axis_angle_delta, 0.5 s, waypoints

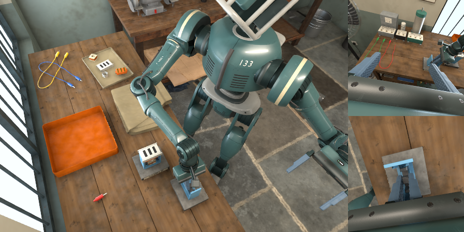R 468 114 69, 12 25 -96, 89 -46 0, 13. L 355 406 327, 81 -33 -48, -40 -92 -5, 110. Base. Camera 773 222 964, -48 -33 -82, -61 79 4

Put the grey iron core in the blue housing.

right position: 0.0 0.0 -1.6; rotation: 0.00 0.00 1.00 0.5; gripper: 0.0
base: 0.0 0.0 0.0
